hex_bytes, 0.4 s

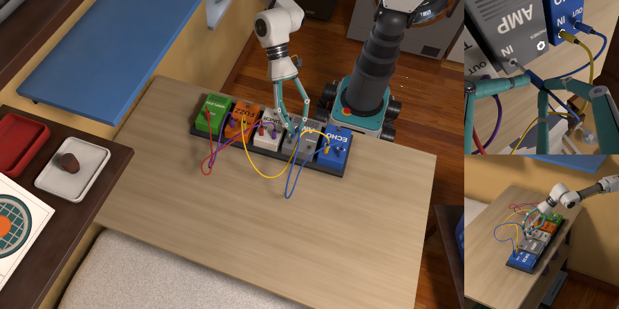R 155 925 671, 23 74 -63, 26 -67 -70, 17, tips 0 -25 200, 9 6 201, -7 6 201. Base. Camera 1842, -2 84 53, 100 2 0

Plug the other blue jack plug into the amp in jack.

7F379C83A800800800FCA800800800800800800800800800800800800
